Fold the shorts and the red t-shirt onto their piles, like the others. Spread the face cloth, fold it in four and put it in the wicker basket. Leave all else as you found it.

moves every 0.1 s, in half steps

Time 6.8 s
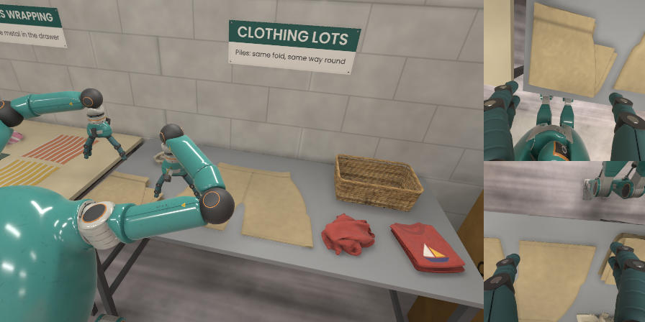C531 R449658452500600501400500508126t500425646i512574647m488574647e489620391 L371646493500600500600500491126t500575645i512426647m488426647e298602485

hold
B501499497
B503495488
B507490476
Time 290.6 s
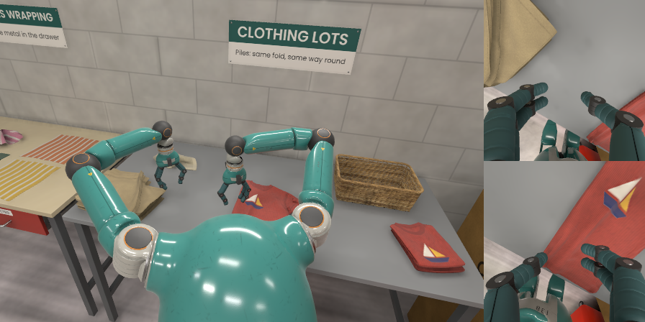C531 R499672461500600501590499543048t500467646i512532647m488532646e574610470 L435672487507600498590494543047t500533645i512468647m488468647e387619428

R451502429497486501500e440484506 L463502547502486505500
R446502429497486501500 L465504548501486507500
R444504430500486500500 L468506547501484507500
R441506431500486500500 L471506544501486507500
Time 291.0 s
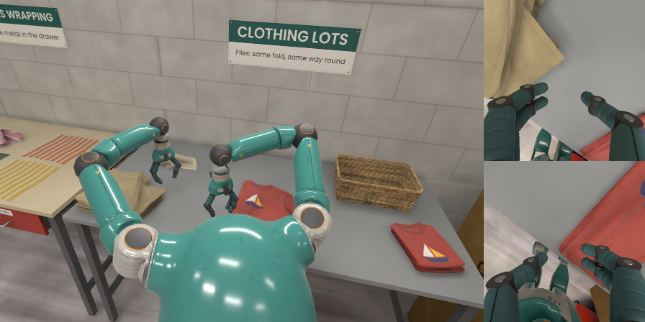C531 R487673446501600500585499552048t500467646i512532647m488532646e559607471 L428673498503600499585498553047t500533645i512468647m488468647e391620432

R444506439499486502500 L475506539502488505500
R452506452499488502500 L482506536500490504500
R461504465499492502500 L488504527501492503500
R472504474500496500500 L492504518501494503500
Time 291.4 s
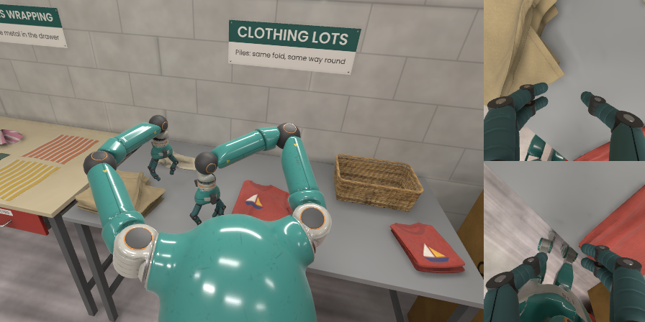C531 R477674436500600500581500559048t500467646i512532647m488532646e544607470 L424674505500600500581500558047t500533645i512468647m488468647e395621436

R486502487500498500500
L499500502
R500500500
hold
R500500500
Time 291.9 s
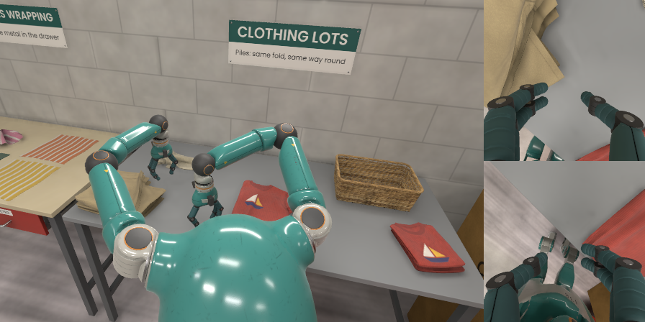C531 R476674435500600500581500559048t500467646i512532647m488532646e541607469 L424674505500600500581500559047t500533645i512468647m488468647e396621436

B500501495
B500501485
B500502474
B501503464
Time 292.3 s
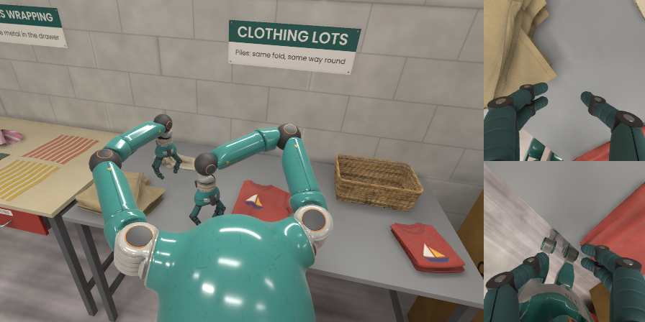C531 R478674436500600500583500556048t500467646i512532647m488532646e545607468 L429674508500600500583500556047t500533645i512468647m488468647e399621441

B501505455
B501506447
B501506440
B502506433
